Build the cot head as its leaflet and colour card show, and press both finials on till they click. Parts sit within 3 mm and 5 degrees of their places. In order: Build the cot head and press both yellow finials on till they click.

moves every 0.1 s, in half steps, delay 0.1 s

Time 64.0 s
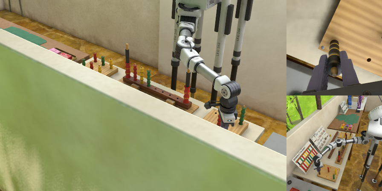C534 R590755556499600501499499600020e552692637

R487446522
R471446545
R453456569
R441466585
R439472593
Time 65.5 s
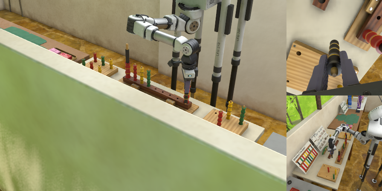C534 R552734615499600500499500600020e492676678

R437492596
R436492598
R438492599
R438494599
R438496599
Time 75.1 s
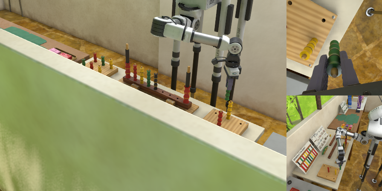C534 R606737624500600499498501600020e523668652

R409482571
R408484569
R405484566
R401486563
R400488559
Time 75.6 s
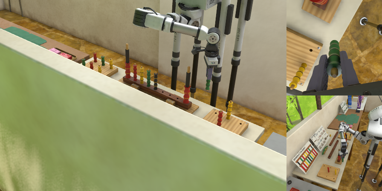C534 R583733642500600499498501600020e501664672

R399490555
R394492549
R391494544
R390498538
R389502534
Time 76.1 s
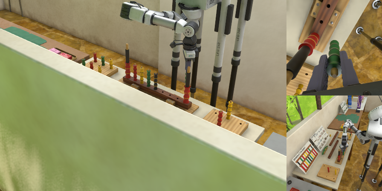C534 R557731655500600500498500600020e483668702

R388508529
R392514524
R410526518
R434536511
R461538507
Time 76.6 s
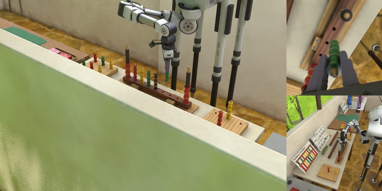C534 R531735661500600500498500600020e478677732

R485530503
R498516501
R500506498
hold
hold
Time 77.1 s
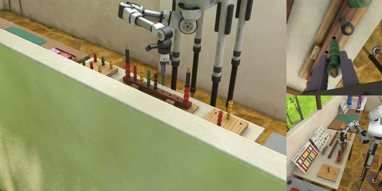C534 R528740662500600500498500600020e478680736

hold
R500520500
R500538500
R500546500
R498538500
R500530500
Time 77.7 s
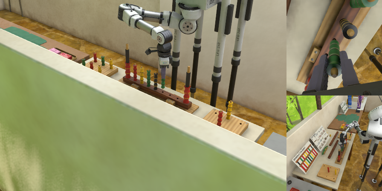C534 R528746661500600500498500600020e477683736

R500522500
R500518500
R500516500
R500512500
hold
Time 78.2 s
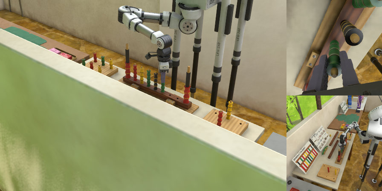C534 R528752661500600500498500600020e477686735

hold
R500500500500502500524
hold
hold
hold
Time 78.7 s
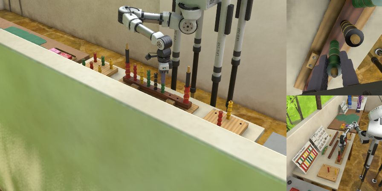C534 R528752661500600500499500600021e477686735

hold
hold
R500498500
R500488500
R500476500e502494500
R502454500e501486502
